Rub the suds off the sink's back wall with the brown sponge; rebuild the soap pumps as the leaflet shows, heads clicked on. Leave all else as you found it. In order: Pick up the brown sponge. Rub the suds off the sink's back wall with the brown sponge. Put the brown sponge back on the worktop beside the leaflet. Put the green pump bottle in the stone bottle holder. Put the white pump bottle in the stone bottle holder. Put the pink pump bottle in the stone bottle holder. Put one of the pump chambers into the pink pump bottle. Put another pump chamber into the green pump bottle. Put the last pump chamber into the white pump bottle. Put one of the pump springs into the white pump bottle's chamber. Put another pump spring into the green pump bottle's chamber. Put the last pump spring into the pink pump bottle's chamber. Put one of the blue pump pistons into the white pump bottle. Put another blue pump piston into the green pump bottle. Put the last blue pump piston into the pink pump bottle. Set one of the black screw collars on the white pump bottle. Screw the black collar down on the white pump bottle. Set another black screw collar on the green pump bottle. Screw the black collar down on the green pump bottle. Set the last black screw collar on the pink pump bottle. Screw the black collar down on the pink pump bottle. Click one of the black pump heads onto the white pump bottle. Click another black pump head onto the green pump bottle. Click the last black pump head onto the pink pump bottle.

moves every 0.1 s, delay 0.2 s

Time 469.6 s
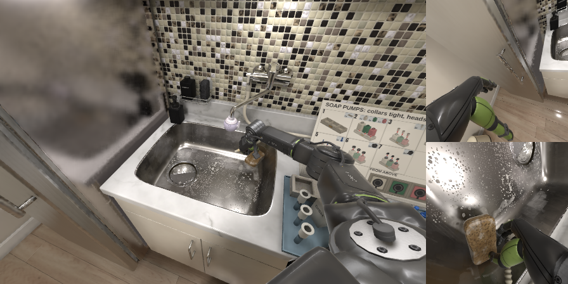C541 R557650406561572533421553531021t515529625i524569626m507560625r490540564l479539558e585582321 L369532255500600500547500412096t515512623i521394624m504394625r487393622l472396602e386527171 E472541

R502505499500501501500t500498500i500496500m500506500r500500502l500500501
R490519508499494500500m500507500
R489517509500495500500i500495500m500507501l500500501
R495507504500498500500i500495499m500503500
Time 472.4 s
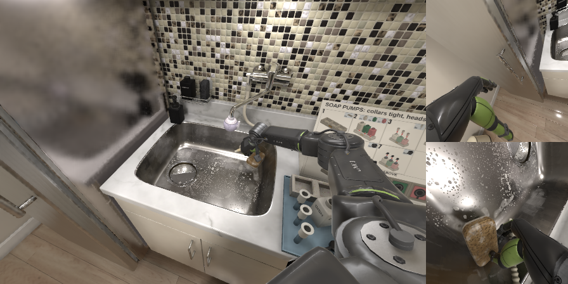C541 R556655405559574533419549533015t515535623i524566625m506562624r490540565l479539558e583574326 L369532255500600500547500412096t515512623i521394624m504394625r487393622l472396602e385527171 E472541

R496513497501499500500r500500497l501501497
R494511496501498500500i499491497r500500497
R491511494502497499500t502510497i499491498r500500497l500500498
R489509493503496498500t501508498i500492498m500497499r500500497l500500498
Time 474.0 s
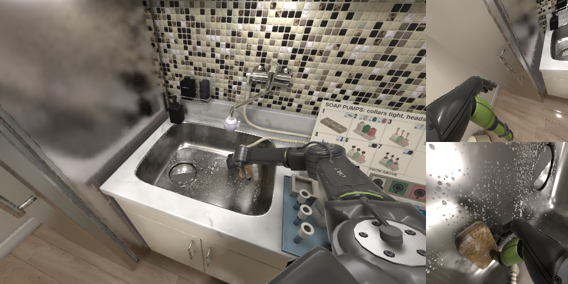C541 R539667397557563553419554522019t513530625i524565626m506563625r490542561l479540555e579582325 L369532255500600500547500412096t515512623i521394624m504394625r487393622l472396602e385527171 E472541

R495485500t500482499i500517499r500500502e501491503
R496482498t500499500i500499500m500501500
R496477494t500494500i500505500m500507500r500499501l500499501
R497476492t500488500i500512500m500513499r500499501
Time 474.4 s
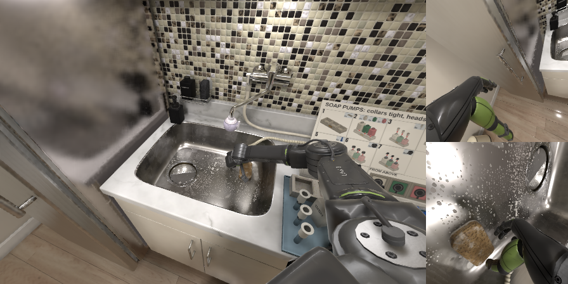C541 R537661397556563553419554522061t515509624i524586625m506584626r490542564l479540559e579578326 L369532255500600500547500412096t515512623i521394624m504394625r487393622l472396602e385527171 E472541

R498480493m500513500
R500487495m500507500r500499501
R500493497
hold
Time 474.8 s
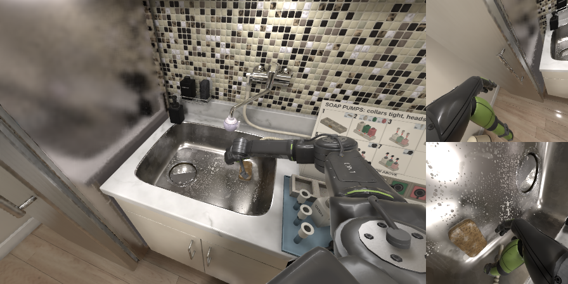C541 R535652394556563553419554522083t515498624i524596625m507596626r490541565l478539560e583575326 L369532255500600500547500412096t515512623i521394624m504394625r487393622l472396602e385527171 E472541

hold
hold
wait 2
R500500499499499500500
R499501497498499501500
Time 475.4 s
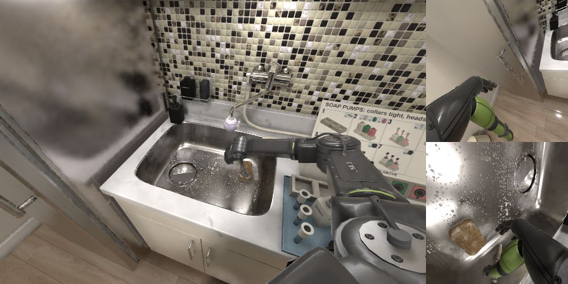C541 R535652394556563553419554522084t515497624i524596625m507596626r490540566l478539560e583575325 L369532255500600500547500412096t515512623i521394624m504394625r487393622l472396602e385527171 E472541

R498502495497498502500
R497504492496496502500
R496506490494495503500
R495506488493495504500
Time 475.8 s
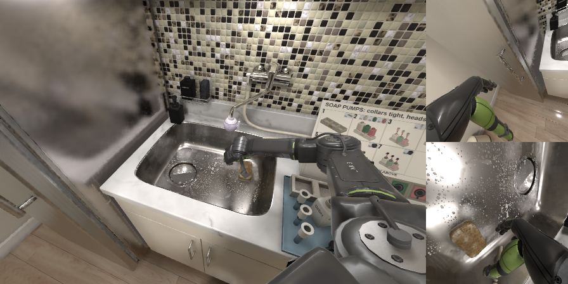C541 R534653392553567552417553516084t515497624i524596625m507596626r490540566l478539560e584575325 L369532255500600500547500412096t515512623i521394624m504394625r487393622l472396602e385527171 E472541

R493506487492494505500e501496501
R491506486492493506500e501496501
R489505485492493507500e503497499
R488505483491492509500e503499499
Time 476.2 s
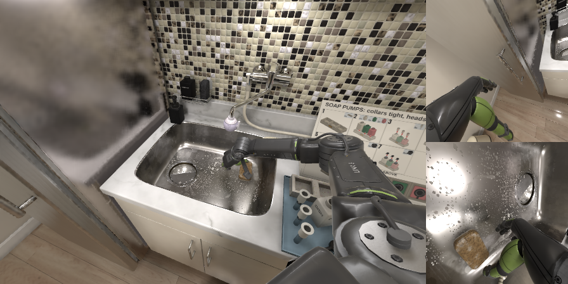C541 R531656387545575549413549504084t515497624i524596625m507596626r490540566l478539560e585574325 L369532255500600500547500412096t515512623i521394624m504394625r487393622l472396602e385527171 E472541

R486503484492492511500e504498498
R485501485493493512500e504498498
R484499486494493513500e504498498
R484496489495494514500e505497498
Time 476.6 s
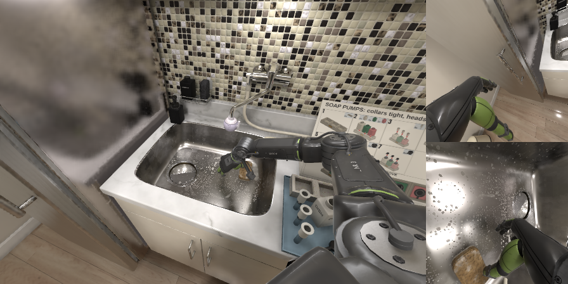C541 R524659380528586544407536489084t515497624i524596625m507596626r490540566l478539560e586573324 L369532255500600500547500412096t515512623i521394624m504394625r487393622l472396602e385527171 E472541

R484493492497496515500e505498498
R485491495498497515500e505499497
R487489498500499515500e505497498
R489488503502501515500e505498498
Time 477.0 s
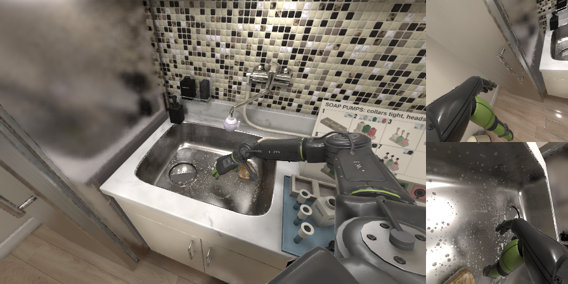C541 R516657376505592540403515479084t515497624i524596625m507596626r490540566l478539560e588572324 L369532255500600500547500412096t515512623i521394624m504394625r487393622l472396602e385527171 E472541

R492488506503503514500e505500497
R496488510504506513500e505499497
R501488513505508511500e506497497
R505490515506509508500e506498497
